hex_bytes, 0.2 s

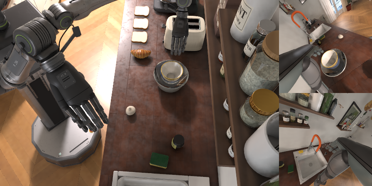R -147 683 363, 15 99 1, 58 -8 -81, 114, tips 18 -13 147, 25 124 148, 5 125 149, -15 125 145, -33 123 122. L 200 1200 1056, 0 100 0, 16 0 99, 114, tips 18 30 137, 25 -141 138, 4 -142 139, -15 -142 134, -34 -139 110. Camera 1449, -1 86 51, 100 1 0

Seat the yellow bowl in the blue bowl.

done
